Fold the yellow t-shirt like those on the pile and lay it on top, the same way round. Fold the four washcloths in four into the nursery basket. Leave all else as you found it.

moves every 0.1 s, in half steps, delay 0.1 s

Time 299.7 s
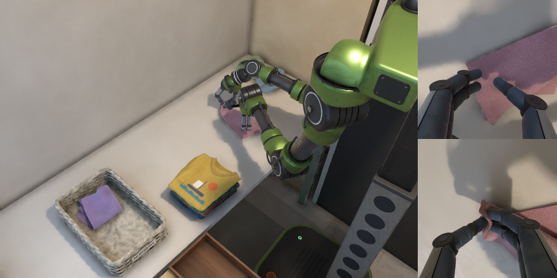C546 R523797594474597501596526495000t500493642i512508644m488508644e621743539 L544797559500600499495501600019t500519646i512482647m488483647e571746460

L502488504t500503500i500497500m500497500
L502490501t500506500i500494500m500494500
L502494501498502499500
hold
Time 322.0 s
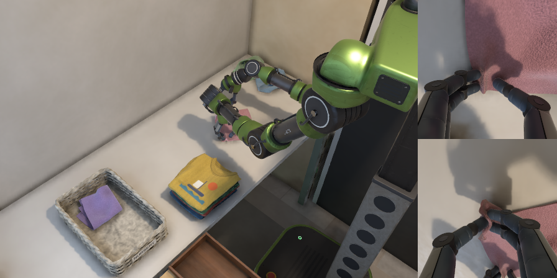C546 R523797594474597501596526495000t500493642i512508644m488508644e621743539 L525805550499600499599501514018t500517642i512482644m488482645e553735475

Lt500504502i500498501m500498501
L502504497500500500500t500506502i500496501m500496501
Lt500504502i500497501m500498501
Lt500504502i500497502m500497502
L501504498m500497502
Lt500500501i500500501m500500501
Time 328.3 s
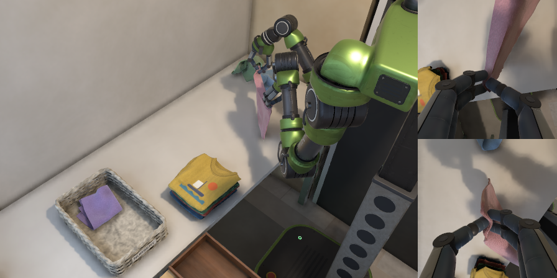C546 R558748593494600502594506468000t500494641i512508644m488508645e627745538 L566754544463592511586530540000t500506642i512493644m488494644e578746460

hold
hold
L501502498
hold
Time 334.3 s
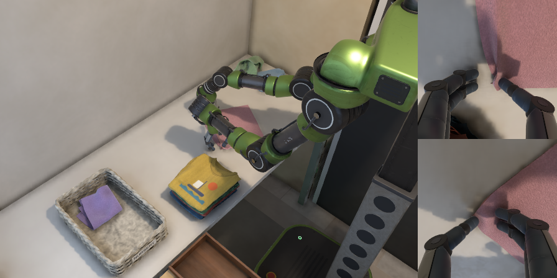C546 R502804584499600498595501469028t500477646i512521647m488522647e595728543 L515804535500600500598500517032t500527645i512477647m488478646e552739465

R497504500i500508500
R497504500 L495504497t500507501
Rt500503499i500499500m500499500 Lt500504501
Rt500511497i500492499m500493499 Lt500502501
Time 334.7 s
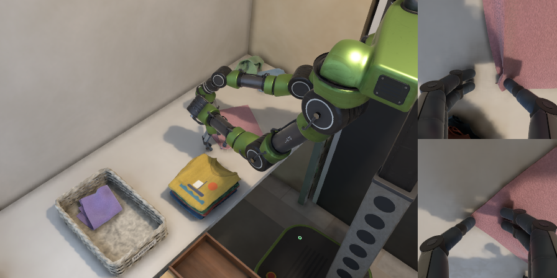C546 R501804584499600498595501469039t500472646i512528646m488529646e594727543 L514804535501600500598499517044t500535645i512473647m488473647e551739466

Rt500518494i500485497m500486497 Lt500500501
R501502498t500520493i500483496m500483496 Lt500498501
Rt500511496i500488497m500488497 L501506498t500497501
Rt500502501i500495500m500496500 Lt500496501
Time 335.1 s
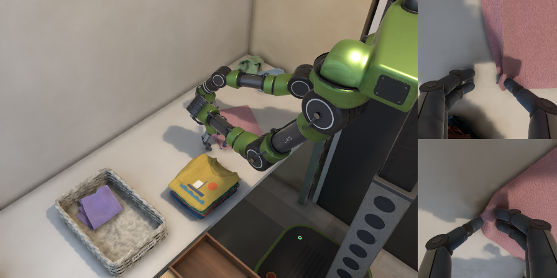C546 R501805584499600498595500469012t500489641i512517644m488518644e594727543 L513804535501600500598499517045t500535646i512473647m488473647e551739466

Rt500497503i500499501 Lt500496500
Rt500496504i500501502m500502502 Lt500495500
Rt500496503 Lt500495499
Ri500501501 Lt500495499
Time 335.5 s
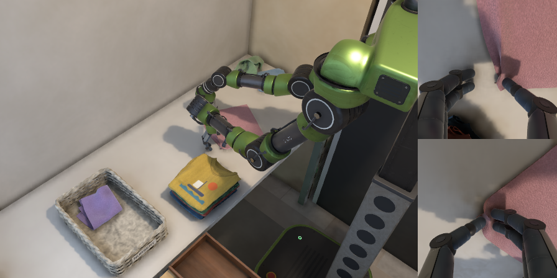C546 R501805584499600498595501469009t500489643i512514645m488515645e594727543 L514804535501600500598499517042t500532646i512473647m488473647e551739466

Rt500498501i500501501m500501501
Lt500496500
Rt500498501i500501501m500501501
R501496498t500497501i500503501m500503501 L501500498
R501490498502498501500t500496501m500502501 L501494498499500502500
R501478498503498502500t500489501i500510501m500509501 L501482498499500504500t500499500
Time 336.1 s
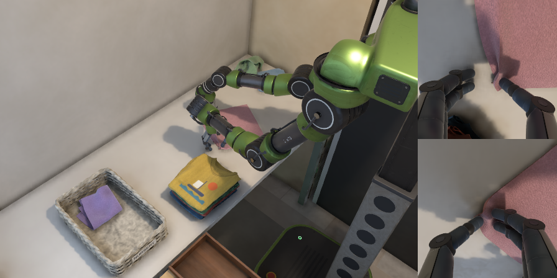C546 R501804584499600498595501469014t500485645i512515646m488517646e594727543 L514804535501600500598499517037t500527646i512473647m488473647e551739466

R501468498505496503500t500495501i500503501m500502501 L501470498498500506500
R501458498t500491500i500508500m500507500 L501458498499500509500t500501500
R503454500503496502500t500498500i500502500m500502500 L503454500499500509500t500502500
R507452500503492502500t500495500i500505500m500505500 L506454499499500509500
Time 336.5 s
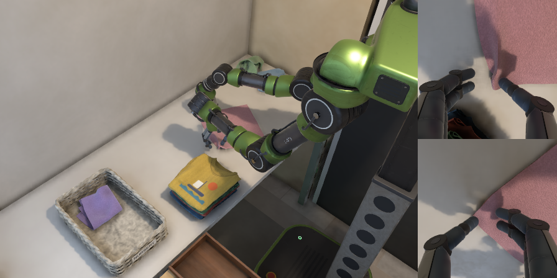C546 R501800584497600500596503471029t500476646i512522647m488522647e596729542 L513800534498600499598503517037t500527646i512473647m488473647e552740465

R514454500502486501500 L512454501499500509500
R523454502502478501500 L519454501499498509500
R529452503500474500500i500502500m500502500 L528454502498498510500
R532460503500472500500t500499500 L528460502499498509500
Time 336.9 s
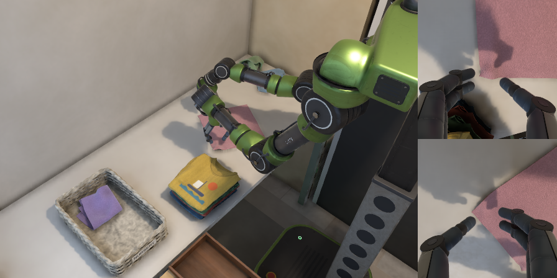C546 R503792584497600501598504478036t500473646i512526647m488526647e599731541 L515793535493600499598507518038t500528646i512473647m488473647e554741464

R529466503500476500500 L525468503499498509500
R520478502500482500500 L518480503
hold
hold
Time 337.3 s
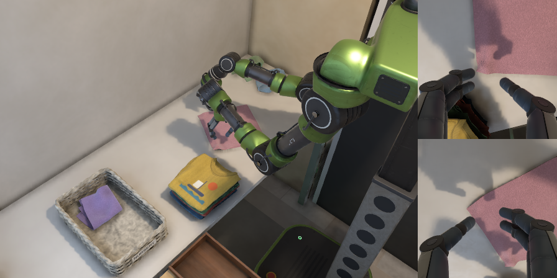C546 R507788585496600501599504490037t500472646i512527647m488527647e602733542 L518788535488599498598512518038t500528646i512473647m488473647e557742463

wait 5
L501498498
hold
hold
hold
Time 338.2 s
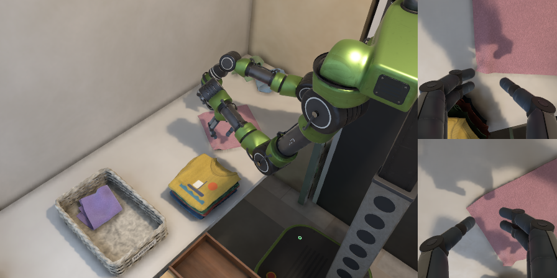C546 R507787585497600501600504491038t500472646i512527647m488527647e603734542 L518787535488599498598512519038t500528646i512473647m488473647e557742463

R507504500500498500500 L507502500
R513508499498494499500 L514506505500498497500
R523514502500486497500 L526514508501496496500
R531520505500480497500 L536520515502494494500
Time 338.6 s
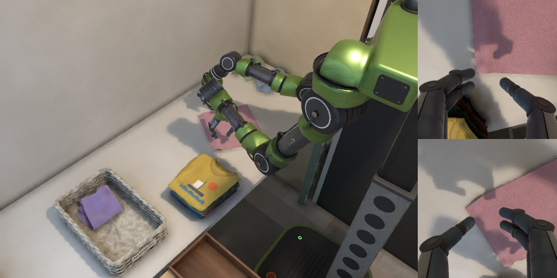C546 R508788585497600500600503493038t500472646i512527647m488527647e603734542 L519788536489599498598511519038t500528646i512473647m488473647e557742463

R540528506500474497500 L547528521503492492500
R549534507500470497500 L554532524503492492500i500501500
R551538507501466496500 L558536526501490491500
R551538507501464496500 L559538527502490490500
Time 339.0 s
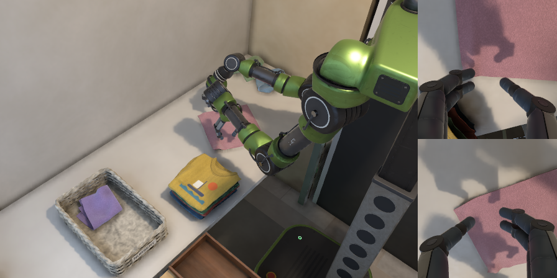C546 R514792586498600500600502506038t500472646i512527647m488527647e606735542 L526792539493600498597508523038t500528646i512473647m488473647e559742463

R549538507501466496500 L556540525502490490500
R544538507501470496500 L551538521503492492500
R535534505500476497500 L542536517502494494500
R527530504500482497500 L532530513503494495500
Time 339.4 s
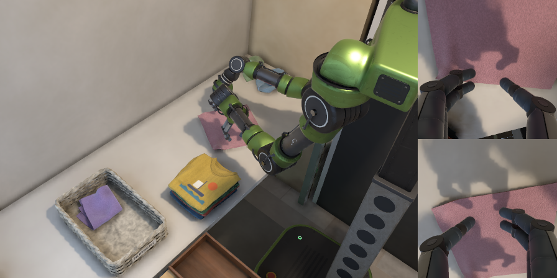C546 R521798588501600500597499523038t500472646i512527647m488527647e609737543 L534798543498600499596503528038t500528646i512473647m488473647e561743464

R516524502 L520526507502496497500
R510522500 L510522502
R506520499 L504520501
R503518500 L503518500
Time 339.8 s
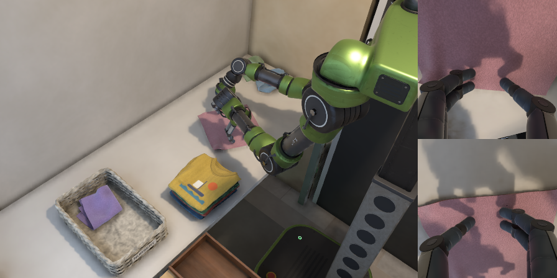C546 R524802588502600500596498529038t500472646i512527647m488527647e610737544 L537802544499600499596501530038t500528646i512473647m488473647e562743464

R503516500 L501516498
R501514498 L501514498
R501510498 L501512498
R501508498
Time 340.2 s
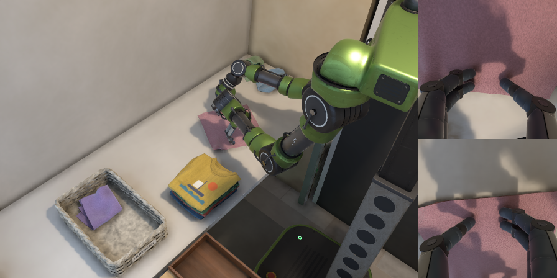C546 R524804588502600500596498529037t500472646i512527647m488527647e610737544 L538804544499600500595501530038t500528646i512473647m488473646e562743464

hold
Rm500499500
Lm500501500
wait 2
Rt500503499i500498499m500497499 Lt500497500i500502500m500502500
Rt500507499i500495499m500494499 Lt500491498i500507499m500506499
Rt500510497i500492498m500492498 L501504498t500485495i500511497m500511497
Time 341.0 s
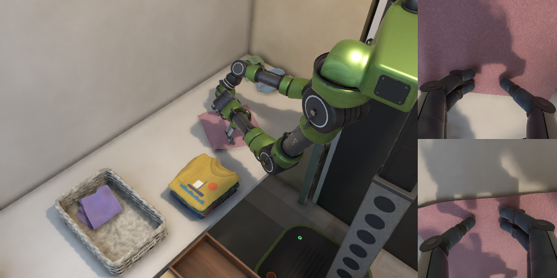C546 R524804588502600500596498529037t500473645i512527647m488527647e610737544 L538804544499600500595501530037t500528645i512473647m488473646e562743464

Rt500510497i500492498m500492498 Li500511497m500511497
Rt500509497i500491498m500492498 Lt500491497i500508498
Rt500504500i500495500m500496500 Lt500499501i500503500m500503500
Rt500502500m500497500 Lt500502502i500500501m500500501
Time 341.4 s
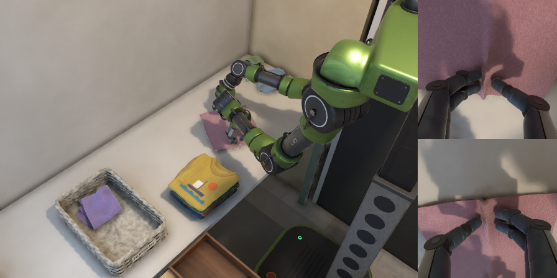C546 R524805588502600500596498529018t500484642i512518644m488518644e610737544 L538805544499600500595501530013t500514641i512484644m488484644e562743464

Rt500500501m500499501 Lt500503503m500499502
Rt500500501
Rt500498502i500500501m500500501 Lt500502501i500498501m500498501
Rt500501500i500498500m500498500 Lt500499501i500501501m500501501
Lt500500501i500501501m500500501
Rt500505498i500496499m500495499 Lt500497499i500503500m500503500
Rt500505499i500496499 Lt500494498i500506499m500505499
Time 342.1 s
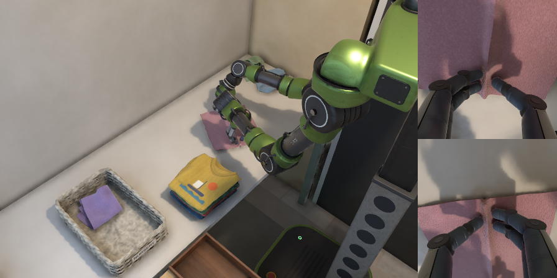C546 R524805588502600500596498529012t500486643i512515645m488515645e610737544 L538805544499600500595501530013t500515644i512485646m488484646e562743464

Rt500509497i500493498m500493498 Lt500492497i500507498m500506498
Rt500509497i500492498m500492498
Rt500511496i500490497m500491497 Lt500493498i500506498m500506498
Rt500508497i500492498 Lt500495499m500505499
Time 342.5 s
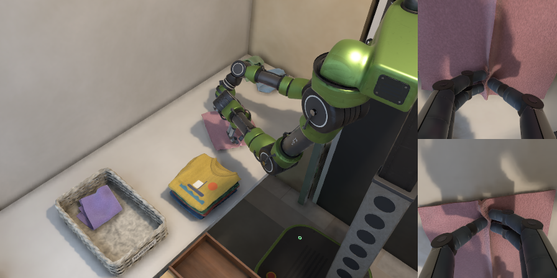C546 R524805588502600500596498529000t500492642i512509644m488509644e610737544 L538805544499600500595501530001t500508642i512490644m488489644e562743464

Rt500510495i500491497m500491497 Lt500492496i500508497m500508497
Rt500510496i500492497 Lt500492497m500507498
Rt500513494i500489496m500489496 Lt500489494i500511496m500510496
Lt500488494m500510496
Rt500519489i500484493m500484493 Lt500482490i500516493m500515493
Rt500520488i500484492 Lt500481489i500517492m500516493
Rt500522487i500482491m500482491 Lt500479487i500518491m500518492
Rt500523486i500482491 Li500519491
Rm500482491 Lt500478487
Lm500518491
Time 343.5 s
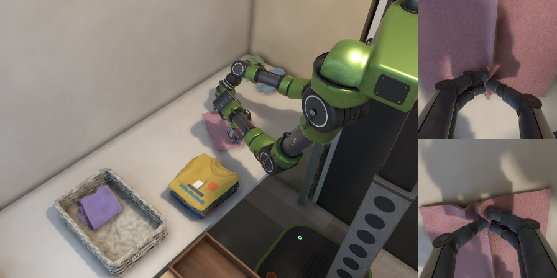C546 R524805588502600500596498529000t500493642i512508644m488508644e610737544 L538805544499600500595501530000t500507642i512493644m488493644e562743464

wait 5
L501502498
hold
L500504500
hold
hold
L501502498
hold
hold
R500494500500500503500 L501496498499500502500
R498486499499500504500 L500488497
R497474498498500506500 L498476496498502506500
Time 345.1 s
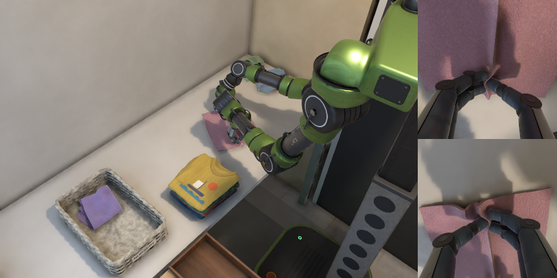C546 R524805588502600500596498529000t500493642i512508644m488508644e610737544 L537805544499600500595501530000t500507642i512493644m488493644e562743464

R495462497498500510500i500482491 L493462495497502508500
R493450495496502512500 L492450494496502512500
R493442495496502517500 L490442493495502514500
R492438494496502517500 L489438492494502515500
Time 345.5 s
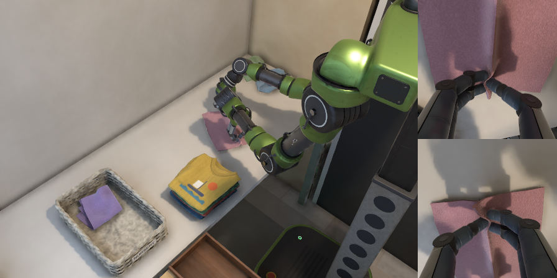C546 R523800588497600499596503529000t500493642i512508644m488508644e612738543 L536800544496600498596505529000t500507642i512493644m488493644e563743464

R490438493495502518500 L487438491496502517500
R486440492495502518500 L485440490496502517500i500519490
R486446492496502517500i500482491 L484446488496502517500
R481454489496502517500 L477454484497502518500
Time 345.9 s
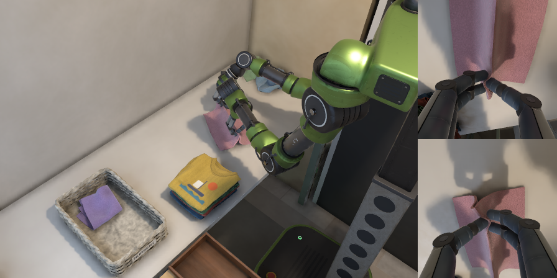C546 R521791587488599497595512528000t500493642i512507644m488508644e614739543 L534791543487599496595513528000t500506642i512493644m488493644e564743464

R473460486497504515500 L468460483499502519500
R463464479495506514500 L454464475499502522500
R452464474497506515500 L443466470501502523500
R441466469497508515500 L432468464504502525500
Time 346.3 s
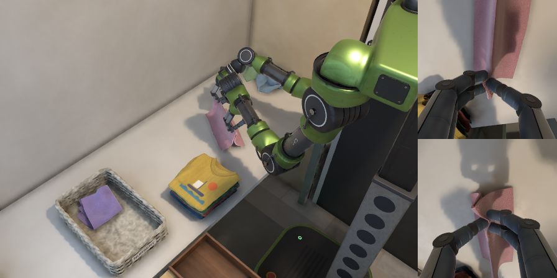C546 R517784585480598495594520526000t500493642i512507644m488507644e615740542 L530784541478597495594522527000t500506642i512493644m488493644e564744463

R434468466497508515500 L424470462506502526500
R432470464497510515500 L419472458506502526500
R433474463497510515500 L419474458506502526500
R438476466498508513500 L424476462504504525500
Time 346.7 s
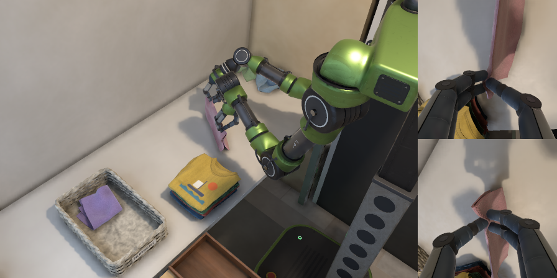C546 R508779580473596494594528522000t500493642i512507644m488507644e612739541 L518779535466594498590534526000t500506642i512493644m488493644e563745460

R443478470498508513500 L434480466506504523500
R456484476498506513500 L446484472503502520500
R469490481498506510500 L463490479501502516500
R486498488498504510500 L481496489498502510500
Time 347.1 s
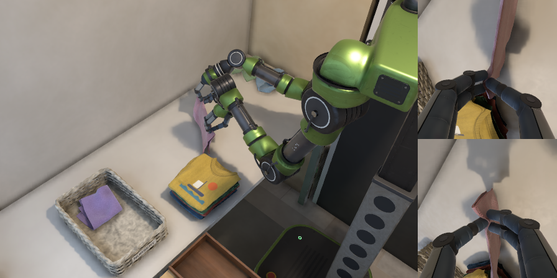C546 R498776576466594494592534517000t500493642i512507644m488507644e608737540 L507776530455589502586543526000t500506642i512493644m488493644e563746457

R501504496499502509500 L498504496495502507500
R514514500499500509500 L512512501492502504500
R522520503499500509500 L522520503490504500500
R531526505 L529526503488504499500
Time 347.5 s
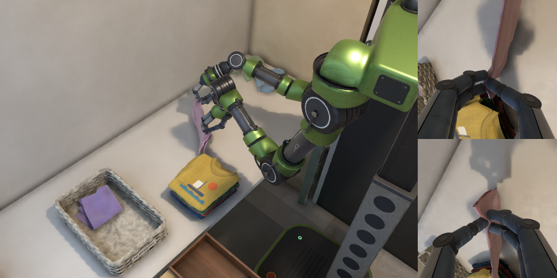C546 R497776574462592493591539516000t500493642i512507644m488507644e609738539 L505776529451587500584548524000t500506642i512493644m488493644e563746456

R535530505498500506500 L534530504487504498500
R538532505498500506500 L537532504488504499500
R537532504500500507500 L538532505490504500500
R537532504500500507500 L538532505493502500500
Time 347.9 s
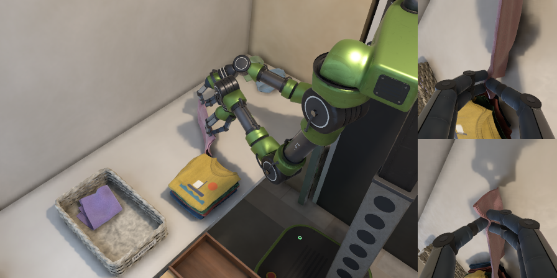C546 R501780575459591493589542515000t500493642i512507644m488507644e614741538 L509780530451587496585549519000t500506642i512492644m488493644e565746457

R535530505 L535530505494502501500
R537530506498500506500 L537530504496502502500
R537530506 L537530504496502502500
R538530505498500506500 L538530505497500505500
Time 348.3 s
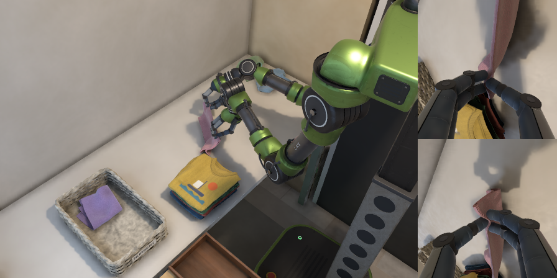C546 R507785576456589492588545515000t500493642i512507644m488507644e619743536 L515785531451587493585550517000t500506642i512492644m488493644e567746457

R538528505 L538530505497500505500
R538528505501500506500 L539530503
R538528505501500506500 L538528505498502503500
R538528505498500506500 L538528505498502503500
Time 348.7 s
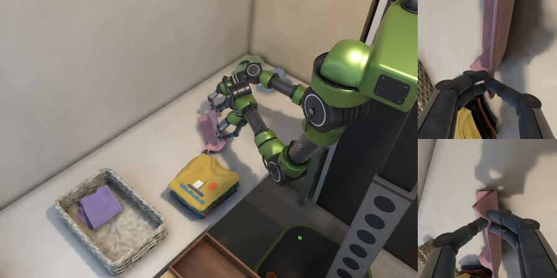C546 R512789577454588492587547515000t500493642i512507644m488507644e624745535 L520789532449585492584552516000t500506642i512492645m488493644e569747456

R538528505498500506500 L538528505497500505500
R537528506498500506500 L537528504497500505500
R538528505 L538528505498500506500
R538528505500500507500 L539528503498500506500
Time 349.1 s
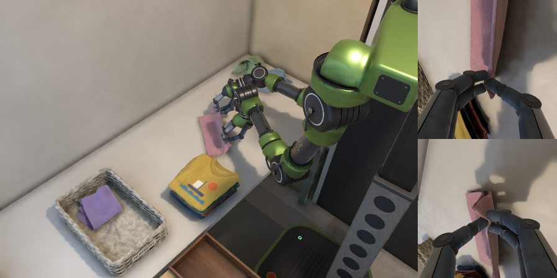C546 R518793578451587491585550515000t500493642i512507644m488507644e628747533 L526794533447584490583554514000t500506642i512492645m488493644e571747455

R538528505 L539528503498500506500
R540530506500502507500 L539528503500500507500
R538528505500502507500 L538528505500500507500
R535526505 L537526504
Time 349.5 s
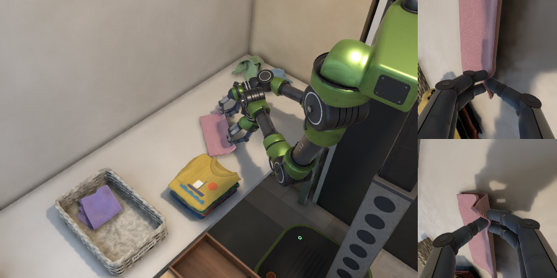C546 R523798579448585491584553515000t500493642i512507644m488507644e632748531 L531798534444582489581557514000t500506642i512492645m488493644e573748455

R531522505498500506500 L530524502501500506500
R523516502 L526518501499502504500
R519512501t500521487i500483492m500483492 L519514501t500480488i500518491m500517492
Rt500520489i500485493m500485493 L513506499t500482490i500516492m500515493
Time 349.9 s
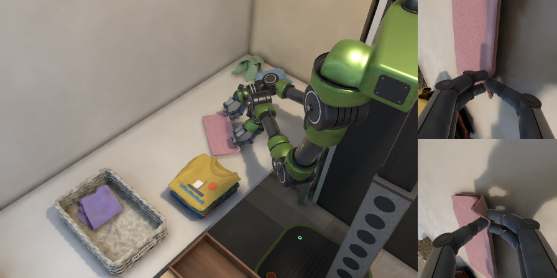C546 R528801580446583491582555514000t500493642i512507644m488507644e635749530 L536801534441580489579560514000t500506642i512492645m488493644e575748454

R507502500t500517491i500487494m500487494 L508502499t500486493i500513494m500512495
R506500499t500513494i500491496m500490496 L506498499t500490496i500509496m500508497
R506498499t500511495i500492497m500492497 Lt500492497i500508497m500507497
R506496499t500507497i500495498m500495498 L506498499t500496498i500505498m500504498
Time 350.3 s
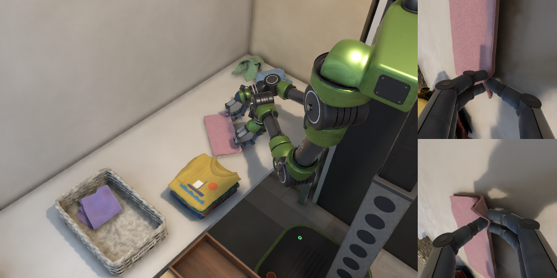C546 R530802580445583490582556514000t500492642i512507644m488507644e636749530 L537802535441580490579560513000t500506642i512492645m488492645e575748454

Rt500498501i500503501m500502501 L506496499t500504501i500498500m500497500
R504496501t500492503i500507502m500507502 Lt500509503i500493501m500493502
R504496501t500490503i500509502m500509502 L504496498t500511503i500492501m500492502
R506496499t500490502i500509502m500509502 L504496498t500510502i500492501m500492501
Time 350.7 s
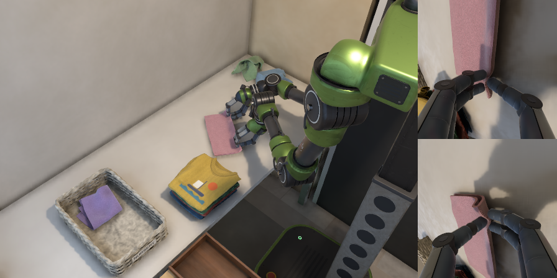C546 R530801580445583490582556514003t500490644i512510645m488510645e636749529 L538802535441580489579560513003t500510643i512489646m488489645e576748454

Ri500506501 Lt500506501
R506496499m500504500 L506496499i500496500
Rt500497500i500504500m500504500 Lt500503500i500496500m500496500
R506496499i500503500 L506496499t500503500
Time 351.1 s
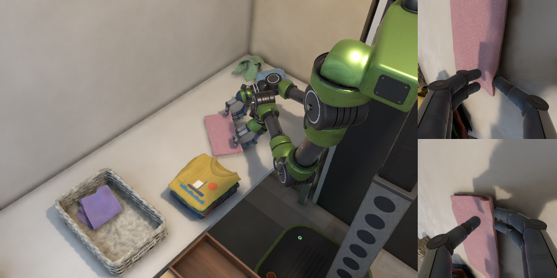C546 R531801580445583490582556514021t500480646i512518647m488518647e637749529 L539801535441580489579560513020t500519645i512482647m488482646e576748454

Rt500497500i500504500m500503500 Lt500504500i500496500m500496500
R506496499t500497500m500502500 L506496499
Rm500502500
hold
